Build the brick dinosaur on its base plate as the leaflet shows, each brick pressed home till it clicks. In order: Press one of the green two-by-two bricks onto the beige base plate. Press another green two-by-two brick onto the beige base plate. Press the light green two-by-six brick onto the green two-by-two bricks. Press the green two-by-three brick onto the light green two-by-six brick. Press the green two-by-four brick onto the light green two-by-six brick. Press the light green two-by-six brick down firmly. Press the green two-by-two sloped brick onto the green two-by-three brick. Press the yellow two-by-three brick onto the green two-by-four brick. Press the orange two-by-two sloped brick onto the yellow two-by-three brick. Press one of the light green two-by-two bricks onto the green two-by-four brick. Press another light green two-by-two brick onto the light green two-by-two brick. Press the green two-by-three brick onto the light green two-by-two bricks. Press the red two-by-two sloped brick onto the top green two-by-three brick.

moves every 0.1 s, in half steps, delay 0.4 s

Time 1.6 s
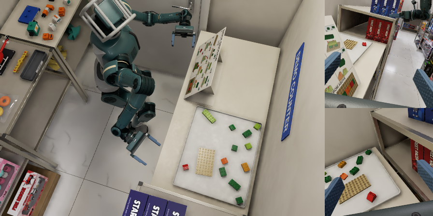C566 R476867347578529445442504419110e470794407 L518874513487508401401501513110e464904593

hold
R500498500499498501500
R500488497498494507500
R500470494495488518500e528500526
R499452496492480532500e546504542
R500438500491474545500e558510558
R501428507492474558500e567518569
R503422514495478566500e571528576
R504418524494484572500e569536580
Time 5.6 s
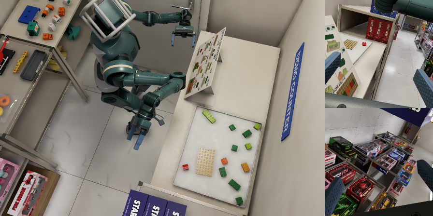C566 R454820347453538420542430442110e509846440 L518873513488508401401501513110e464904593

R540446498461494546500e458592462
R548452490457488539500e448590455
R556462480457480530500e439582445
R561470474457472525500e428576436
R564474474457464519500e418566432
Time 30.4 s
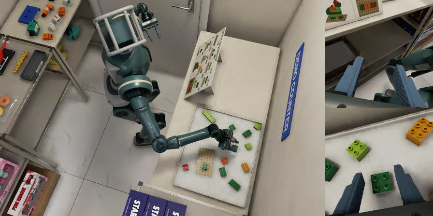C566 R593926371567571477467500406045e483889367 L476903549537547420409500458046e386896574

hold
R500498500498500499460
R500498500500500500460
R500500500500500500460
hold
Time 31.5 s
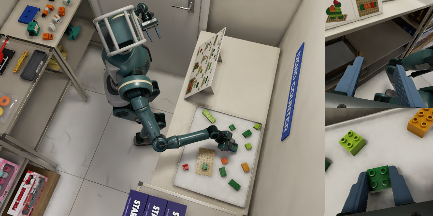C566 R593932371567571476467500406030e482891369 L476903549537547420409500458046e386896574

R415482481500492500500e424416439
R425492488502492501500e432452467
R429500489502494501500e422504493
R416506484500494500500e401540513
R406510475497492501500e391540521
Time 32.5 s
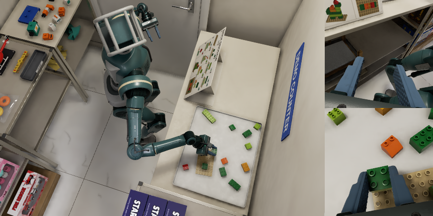C566 R558923363569571483477499403030e447880356 L476903549537547420409500458046e386896574

hold
hold
R502508496
R500514494500498500500
R500518496
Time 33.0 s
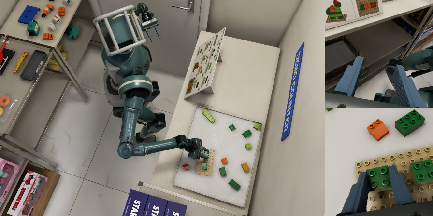C566 R550926360569570484479499402030e438881358 L476903549537547420409500458046e386896574

R498518499
R500510500
hold
hold
R500512500501500503500
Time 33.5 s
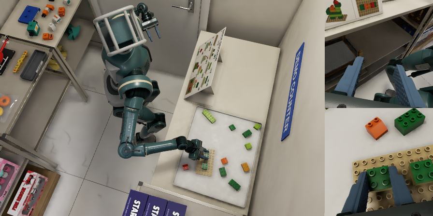C566 R550928359569571485480499402030e438882359 L476903549537547420409500458046e386896574

R497520501500500504500
R497526501502500505500
R496528500502500505500
R496530500501500507500
R496526500
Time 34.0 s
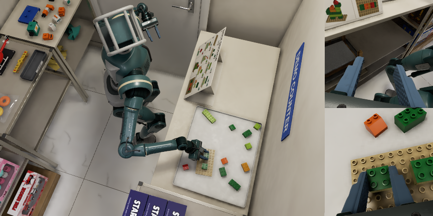C566 R550930359569571485480499402030e438882359 L476903549537547420409500458046e386896574

R497516501500500504500
R498504499500500500500
R500502500
hold
hold
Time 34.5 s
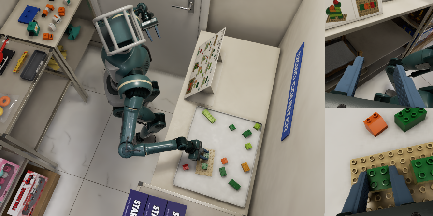C566 R550930359569571485480499402030e438883359 L476903549537547420409500458046e386896574

R500502500500500500516
hold
hold
R500498500
hold
hold
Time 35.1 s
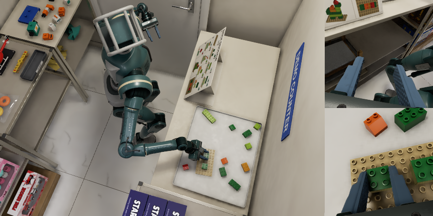C566 R550930359569570485480500402034e438883359 L476903549537547420409500458046e386896574

hold
R502476510500496500505e502482490
R505452524500490500523
R510450554501480498500
R513462582501472498529
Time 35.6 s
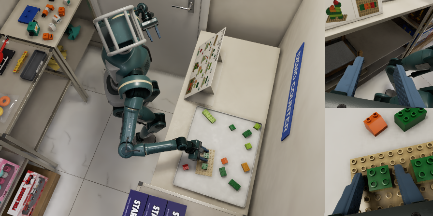C566 R550930359569570485480500402046e438883359 L476903549537547420409500458046e386896574

R516474591499468497500e521478485
R515484589500466496530e524476484
R512490585502464496500e526476485
R511494581502464496514e532474485
R511496581502464496500e539470486
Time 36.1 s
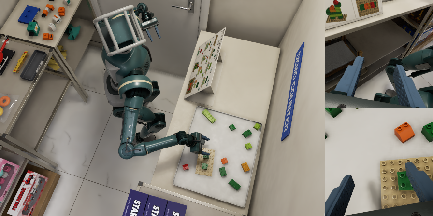C566 R552920373572570497496500400082e439878357 L476903549537547420409500458046e386896574

R511498581502466496500e545468486
R512498583502466496500
R511500581502466496500
R509502567503472499500
R506504552503480499500
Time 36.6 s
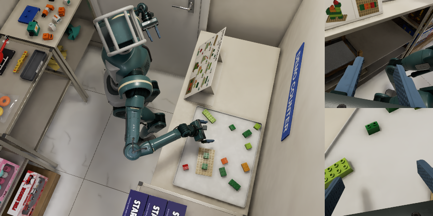C566 R555918395571567521528500404110e448871353 L476903549537547420409500458046e386896574

R507504546501484498500
R506504542501486498500
R506510542500486500500
R504518547500486500500
R503516540503488499500
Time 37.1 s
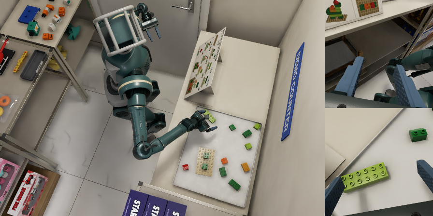C566 R558918414565565539551500414110e462861350 L476903549537547420409500458046e386896574

R502508520
R500502504
hold
hold
R500510500
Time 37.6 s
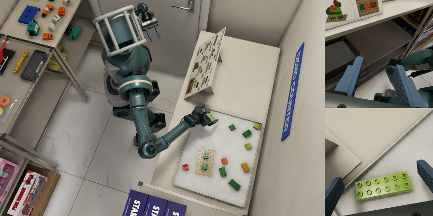C566 R559921424561564547561500421110e468868353 L476903549537547420409500458046e386896574

R498528499
R499538497
R501540498
R500528500
R500512500499498502500
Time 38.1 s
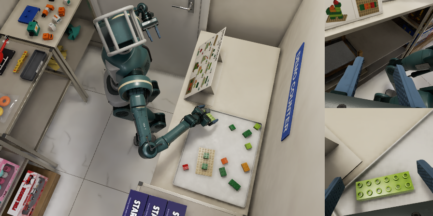C566 R559923425561564547561500421110e468869353 L476903549537547420409500458046e386896574

R500502500
R500500500500500500460
R498500499500500500460
R500500500500500500460
R500500500500500500460
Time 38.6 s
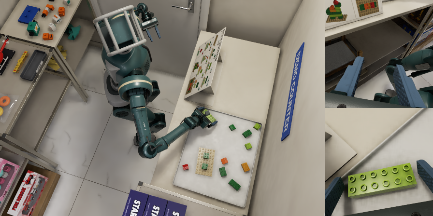C566 R559930424560564547562500421110e468874355 L476903549537547420409500458046e386896574

R500500500500500500490
R500500500498500499490
R500500500500500500490
hold
hold
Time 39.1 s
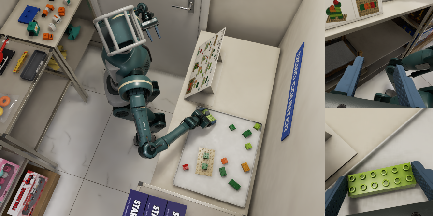C566 R559930424560564547562500421094e468874355 L476903549537547420409500458046e386896574

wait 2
R509468499498504499500
R518434499498508499500
R525408493500512500500
R530398486500516500500e517462492
R532394476500520500500e515452489
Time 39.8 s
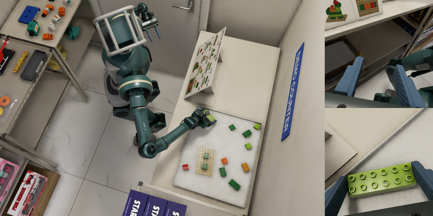C566 R559930424560564547562500421094e468874355 L476903549537547420409500458046e386896574

R530398465500522500500
R526408450501522498500e500440489
R519418439501522498500e488464493
R513434423500524500500e475518498
R507448405500526500500e467560506
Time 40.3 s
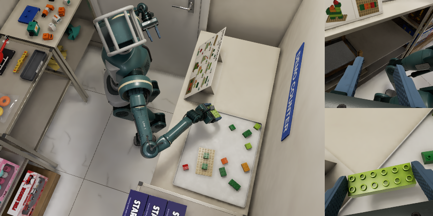C566 R565907421566565539551500414094e471865353 L476903549537547420409500458046e386896574

R498466393501528498500e460572511
R489486387500528500500
R481508386498528499500
R476526388498528499500
R470542396498528499500
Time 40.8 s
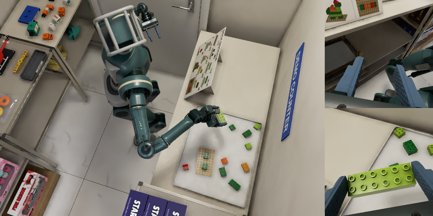C566 R570887403573565524531500405094e467864351 L476903549537547420409500458046e386896574

R465554403498528499500
R462566415498526499500
R460576425500524500500
R456582440500522500500e443536532
R453586452500520500500
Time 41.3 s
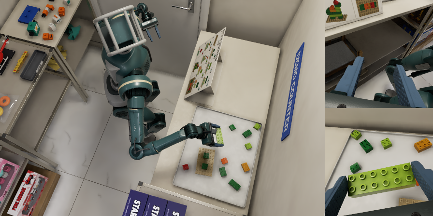C566 R564890373576564505506500400094e454881356 L476903549537547420409500458046e386896574

R458580467500514500500
R465568481500510500500
R480540491
R493516497
R500502500499502502500
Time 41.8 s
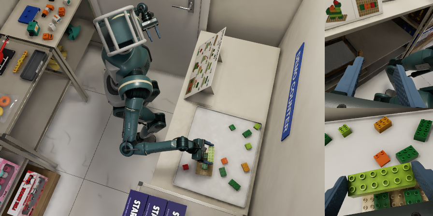C566 R553910354576564488484500401094e439892365 L476903549537547420409500458046e386896574

hold
R501498503500500500500
R500500500
R500506500
R501512498
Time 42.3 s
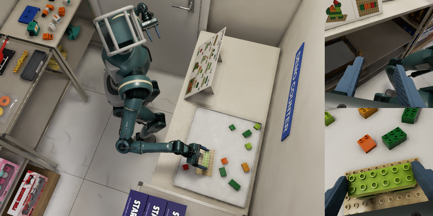C566 R548920351575564484479499402094e434896369 L476903549537547420409500458046e386896574

R501516498
R500516500
R500510500
hold
hold
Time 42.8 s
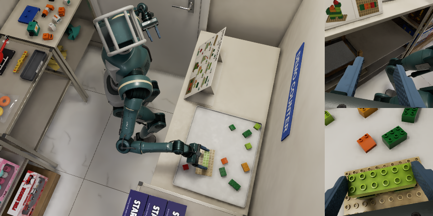C566 R548921351575564484479499402094e434896370 L476903549537547420409500458046e386896574

R500510500501500503500
R499518502
R497524501500500504500
R497528501501500507500
R497534501502500510500
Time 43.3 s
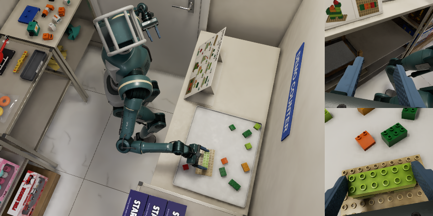C566 R548923351575564484480500402094e434897370 L476903549537547420409500458046e386896574

R496534500
R496536500502500510500
R497532501503500508500
R497516501503500503500
R499500502502500501500
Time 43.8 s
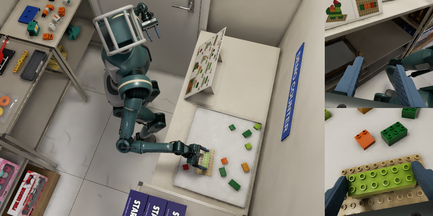C566 R549924351575565484480499402094e434897370 L476903549537547420409500458046e386896574

R499498502500500500500
hold
R500496500
hold
hold
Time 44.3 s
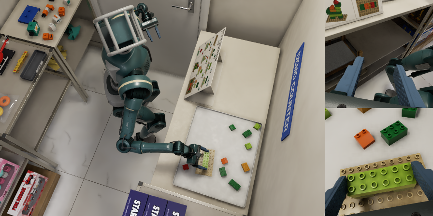C566 R548924351574565484480499402094e434897371 L476903549537547420409500458046e386896574

hold
R500500500501500498516
hold
hold
hold
hold
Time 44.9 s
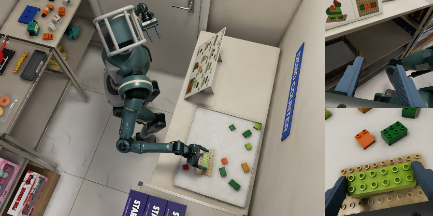C566 R548924352575565484480499402095e434897371 L476903549537547420409500458046e386896574

hold
R503480499501506503494
R507462494500514504480
R515462489502522505500
R524476484502530505478
R527486481503534508500e559504490
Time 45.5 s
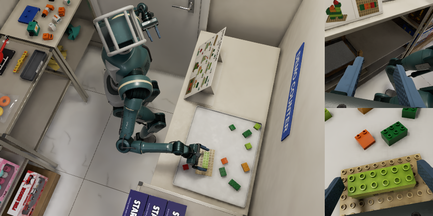C566 R548924351575564484480500402110e433897371 L476903549537547420409500458046e386896574

R526492480503536508480e561500489
R523494482503536508500
R522498483504534506481
R521498485504534506500e557486487
R521502485506536507493e554472480
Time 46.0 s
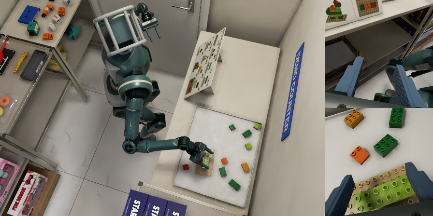C566 R553917348566569470459500409076e444899369 L476903549537547420409500458046e386896574

R521502485506536507500e555466478
R520504484506534507500e553466481
R520504484505534504500e556468487
R521504487507534503500e557470494
R521506487507534503500e558476501
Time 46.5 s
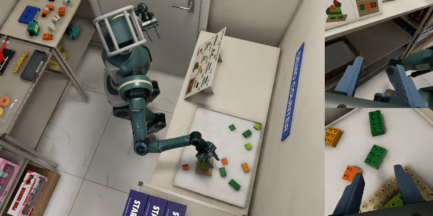C566 R559916344549574454431500427046e460896366 L476903549537547420409500458046e386896574

R521508485507534503500e560480508
R523510486507536503500e561484515
R525512487507534503500e561486519
R522518490506528502500e549486517
R517520492504520500500e536490513
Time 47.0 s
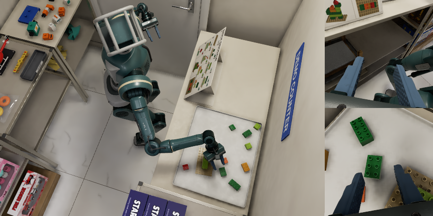C566 R565917340529579446412500453046e475888363 L476903549537547420409500458046e386896574

R508512497503510499500e519494506
hold
R500500500500500500500
hold
R500504500
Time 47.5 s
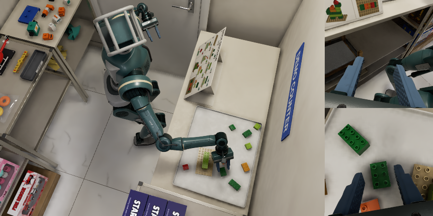C566 R571921337512582445402500479046e489884368 L476903549537547420409500458046e386896574

R500514500e497496497
R499528502e496492494
R498536499e497492492
R498538499e497490492
R500534500e500492496
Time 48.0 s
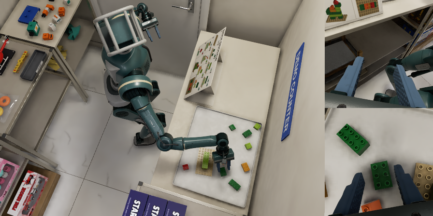C566 R571922337511583445402500480046e490884368 L476903549537547420409500458046e386896574

R500528500e501494498
R500518500e499496497
hold
hold
R500500500500498500460
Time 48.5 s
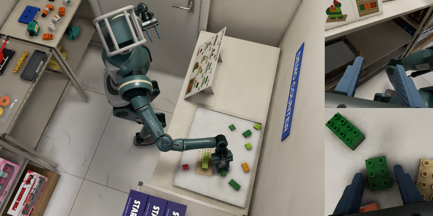C566 R571932337511583445402500480046e490881366 L476903549537547420409500458046e386896574

R500500500500498500460
R500500500500500500460
hold
hold
hold
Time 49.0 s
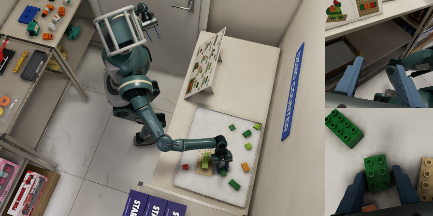C566 R571933337512583445402500480037e490881366 L476903549537547420409500458046e386896574

R493468501500506500500e500478489
R483438504500514500500e497466481
R459428509500526500500e486466477
R435436514502534501500e477468473
R419452516500538500500e466456466
R412468519500538500500
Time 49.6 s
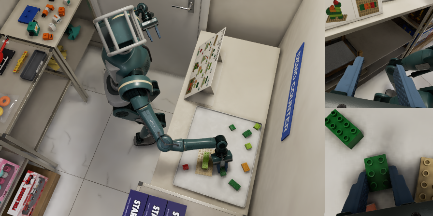C566 R570931337511583445402500481031e489879365 L476903549537547420409500458046e386896574

R419494518500532500500
R436510512501522503500
R465512507501512503500
R488504503
hold
